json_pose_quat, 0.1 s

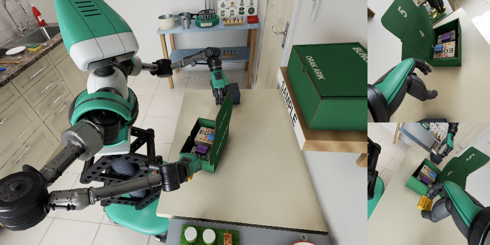R 305 -314 120, 7 12 -99, 54 83 13, 35, tips 15 20 125, 24 69 125, 6 70 125, -10 42 56, -22 41 51. L 520 60 142, 0 1 -100, -3 100 1, 54, tips 15 -12 125, 24 -81 126, 7 -81 125, -10 -40 66, -22 -39 59. Base. Camera 293 -746 784, 4 73 -69, 98 -16 -11
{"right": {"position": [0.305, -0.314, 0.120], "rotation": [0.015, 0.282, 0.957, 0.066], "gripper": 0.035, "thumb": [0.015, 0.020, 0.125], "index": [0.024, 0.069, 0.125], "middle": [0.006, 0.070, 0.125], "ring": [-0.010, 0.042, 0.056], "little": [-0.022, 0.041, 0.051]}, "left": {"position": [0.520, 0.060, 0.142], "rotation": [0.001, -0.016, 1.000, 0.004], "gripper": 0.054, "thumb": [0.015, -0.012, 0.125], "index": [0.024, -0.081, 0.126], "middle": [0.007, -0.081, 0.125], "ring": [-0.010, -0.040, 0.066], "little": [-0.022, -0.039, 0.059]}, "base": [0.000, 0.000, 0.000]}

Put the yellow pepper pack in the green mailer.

{"right": {"position": [0.317, -0.274, 0.120], "rotation": [0.016, 0.240, 0.968, 0.075], "gripper": 0.020, "thumb": [0.016, 0.032, 0.123], "index": [0.023, 0.062, 0.124], "middle": [0.006, 0.064, 0.123], "ring": [-0.010, 0.043, 0.056], "little": [-0.021, 0.041, 0.051]}, "left": {"position": [0.521, 0.060, 0.142], "gripper": 0.055, "index": [0.024, -0.082, 0.126], "middle": [0.007, -0.082, 0.125], "ring": [-0.010, -0.041, 0.066], "little": [-0.021, -0.039, 0.059]}}
